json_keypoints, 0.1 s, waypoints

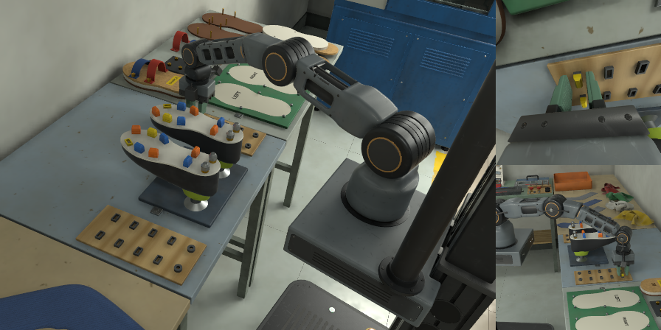R 673 -121 35, -2 0 -100, -98 -19 2, 26. Base. Camera -41 811 830, 36 -67 -65, -83 -55 10
{"arm": {"points": [675.4, -121.3, 155.3, 696.1, -116.4, 35.0, 650.8, -125.2, 35.7]}, "base": [0.0, 0.0, 0.000]}

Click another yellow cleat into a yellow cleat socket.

{"arm": {"points": [675.2, -121.1, 149.3, 683.3, -118.8, 29.1, 663.5, -122.7, 29.4]}, "base": [0.1, 0.0, -0.001]}
